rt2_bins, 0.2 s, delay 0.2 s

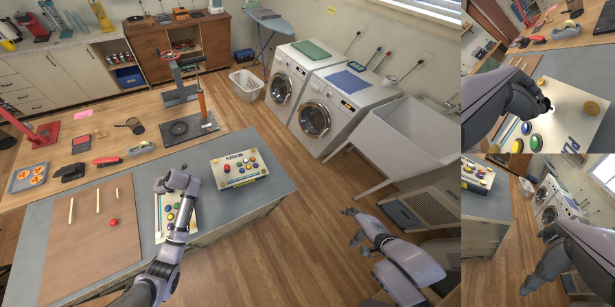R 398 -420 194, 0 0 -100, 100 0 0, 96, tips 15 -12 123, 26 105 124, 5 106 125, -16 106 122, -40 102 103. L 433 365 117, 0 0 -100, 0 -100 0, 6, tips 15 -36 124, 21 -58 125, 5 -57 125, -12 -42 56, -28 -40 51. Base. Head 11 57. Camera 228 14 855, 53 11 -84, 20 -98 0

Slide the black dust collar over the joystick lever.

0 128 128 128 128 128 128 0 128 128 128 128 128 128 128 128 128 128 128 128 128 128 128 128 128 126 128 128 128 255 128 128 128 128 128 128 128 128 128 128 128 128 128 128 128 128 128 128 128 128
